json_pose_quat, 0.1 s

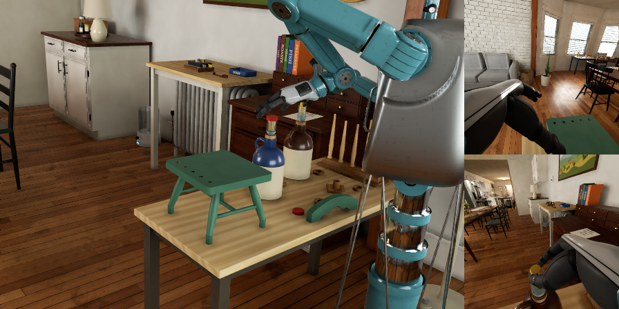R 562 -420 333, 53 46 -71, 65 -76 0, 10, tips 16 28 125, 15 60 126, 7 45 63. L 397 197 439, 71 -9 -70, -18 -98 -6, 96, tips 15 12 123, 21 -106 124, 4 -106 125. Base. Camera -229 1414 763, 50 -80 -33, -84 -54 5
{"right": {"position": [0.562, -0.420, 0.333], "rotation": [0.132, -0.868, -0.322, -0.354], "gripper": 0.010, "thumb": [0.016, 0.028, 0.125], "index": [0.015, 0.060, 0.126], "middle": [0.007, 0.045, 0.063]}, "left": {"position": [0.397, 0.197, 0.439], "rotation": [0.008, 0.917, -0.095, 0.388], "gripper": 0.096, "thumb": [0.015, 0.012, 0.123], "index": [0.021, -0.106, 0.124], "middle": [0.004, -0.106, 0.125]}, "base": [0.000, 0.000, 0.000]}

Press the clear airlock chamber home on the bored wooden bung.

{"right": {"position": [0.563, -0.420, 0.332], "thumb": [0.015, 0.028, 0.125], "index": [0.016, 0.061, 0.126], "middle": [0.007, 0.044, 0.063]}}
